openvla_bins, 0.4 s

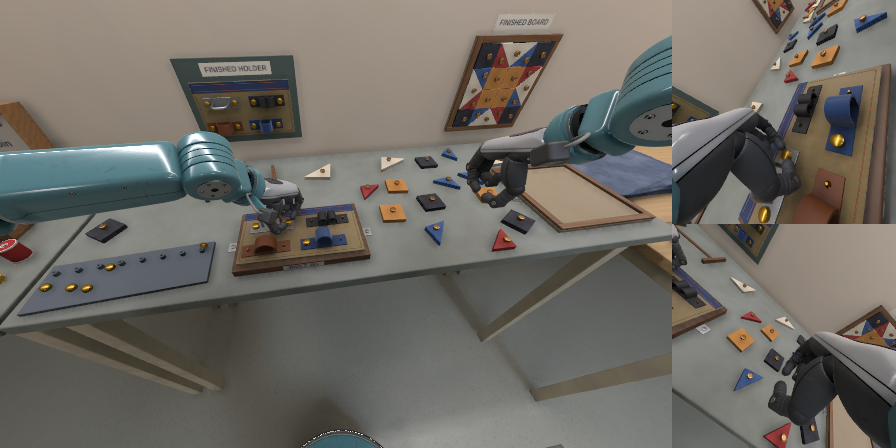R 253 -47 394, 0 70 72, -15 -71 69, 4, tips 18 33 107, 18 61 108, 6 44 74. L -106 0 496, 0 70 72, -46 64 -62, 9, tips 18 -30 106, 18 -63 108, 6 -44 65. Base. Head -9 46. Camera 381, 0 -70 -72

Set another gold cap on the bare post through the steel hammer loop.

128 128 128 128 128 128 11 128 128 128 128 128 128 128 128 128 128 118 118 128 128 128 20 128 128 128 128 127 128 128 128 131 128 128 128 128 128
